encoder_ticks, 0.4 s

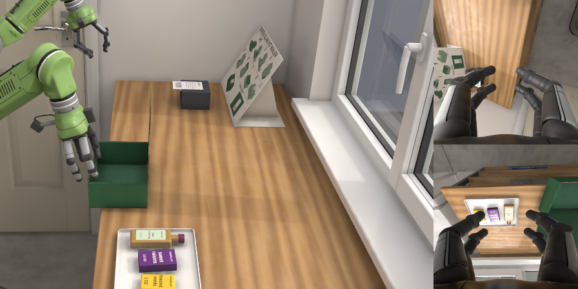R joints 18 -22 81 68 62 -145 -43, 497 -312 245, 28 -3 -96, 8 100 0, 70, tips 19 -43 147, 18 43 146, -18 42 147, -18 -43 147. L joints 24 -17 86 62 64 -139 35, 526 350 294, 40 -1 -91, -91 -1 -40, 35, tips 18 25 146, 18 -25 147, -18 -26 146, -18 26 147. Torso joints 754. Base. Camera 524 -1549 954, 19 86 -47, 98 -18 7
2248,1795,2975,2824,2752,393,1561,70,19,-43,147,18,43,146,-18,42,147,-18,-43,147,2321,1858,3024,2750,2773,462,2445,35,18,25,146,18,-25,147,-18,-26,146,-18,26,147,754,0,0,2048

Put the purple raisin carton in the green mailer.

2244,1783,2984,2830,2754,388,1567,70,19,-43,147,18,42,146,-18,43,147,-18,-43,146,2329,1852,3028,2753,2780,460,2443,34,18,25,146,18,-25,147,-18,-26,146,-18,26,146,754,76,-65,2049
